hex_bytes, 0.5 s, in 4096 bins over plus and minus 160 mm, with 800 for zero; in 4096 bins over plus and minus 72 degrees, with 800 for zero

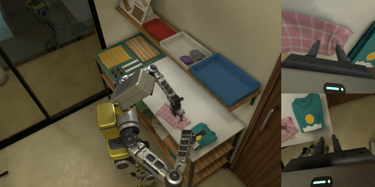R 202 1389 720, 29 94 17, 51 0 -86, 26. L 130 1522 1033, 11 99 -4, 67 -10 -74, 52. Base. Camera 2331, -8 76 65, 99 11 0

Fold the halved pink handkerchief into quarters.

800800800800800800C457FC8278D675A7F87EF873800800800
